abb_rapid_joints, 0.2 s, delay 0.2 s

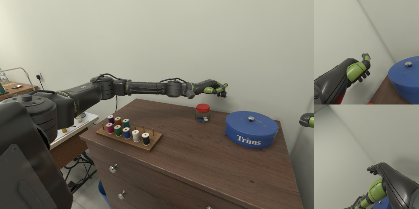R joints 37 5 -4 114 -110 54 -135, 494 -23 325, -1 100 4, 91 -1 42, 96, tips 15 -12 123, 21 106 124, 4 106 125, -13 107 122, -28 104 102. L joints 72 69 -79 86 13 -12 80, 659 413 108, 66 -13 -74, -75 -5 -66, 0, tips 54 -91 68, 21 -66 125, 4 -64 125, -13 -59 121, -27 -72 112. Torso joints 399. Camera 248 -112 403, 20 88 -44, 96 -26 -9
T_ROB_R: MoveAbsJ [36.8,5.1,-3.8,113.9,-110.2,53.7,-135.1], vmax, fine, tool0;
T_ROB_R: g_MoveTo 96.0;
T_ROB_R: Set_thumb [14.9,-12.0,123.1];
T_ROB_R: Set_index [21.1,105.6,124.2];
T_ROB_R: Set_middle [3.9,106.3,125.3];
T_ROB_R: Set_ring [-12.6,106.7,121.6];
T_ROB_R: Set_little [-28.1,104.4,102.2];
T_ROB_L: MoveAbsJ [71.9,69.1,-79.5,85.5,13.1,-12.4,80.5], vmax, fine, tool0;
T_ROB_L: g_MoveTo 0.0;
T_ROB_L: Set_thumb [54.4,-91.3,68.0];
T_ROB_L: Set_index [21.1,-66.0,125.4];
T_ROB_L: Set_middle [4.0,-64.5,125.3];
T_ROB_L: Set_ring [-12.8,-58.5,121.1];
T_ROB_L: Set_little [-26.6,-72.4,112.1];
Set_torso [398.8];

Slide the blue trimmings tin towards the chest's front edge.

T_ROB_R: MoveAbsJ [36.7,5.1,-3.9,114.1,-110.2,53.7,-135.1], vmax, fine, tool0;
T_ROB_L: MoveAbsJ [78.1,52.2,-83.6,78.3,14.5,-30.1,80.9], vmax, fine, tool0;
T_ROB_L: Set_thumb [54.5,-91.3,67.9];
T_ROB_L: Set_index [20.7,-66.6,125.6];
T_ROB_L: Set_middle [4.0,-64.3,125.3];
T_ROB_L: Set_ring [-13.6,-59.4,120.3];
T_ROB_L: Set_little [-24.6,-72.8,112.2];
